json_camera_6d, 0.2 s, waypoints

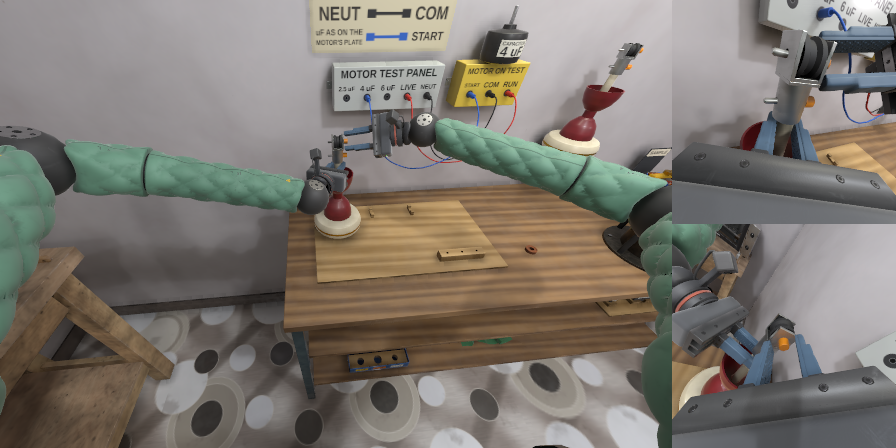R 37 -242 745, -95 4 29, -6 -100 -4, 31. L 7 -184 800, 33 -57 76, 94 22 -24, 20. Base. Head -6 41. Camera 665, 0 -74 -67
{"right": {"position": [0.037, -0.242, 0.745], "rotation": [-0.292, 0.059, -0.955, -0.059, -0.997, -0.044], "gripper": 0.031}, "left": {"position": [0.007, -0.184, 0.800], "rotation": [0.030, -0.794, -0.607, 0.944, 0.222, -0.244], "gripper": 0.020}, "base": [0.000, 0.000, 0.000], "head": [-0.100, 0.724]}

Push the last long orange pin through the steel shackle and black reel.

{"right": {"position": [0.055, -0.243, 0.743], "rotation": [-0.292, 0.059, -0.954, -0.058, -0.997, -0.044], "gripper": 0.031}, "left": {"position": [0.007, -0.184, 0.800], "rotation": [0.031, -0.795, -0.606, 0.944, 0.223, -0.244], "gripper": 0.011}, "base": [0.000, 0.000, 0.000], "head": [-0.101, 0.724]}
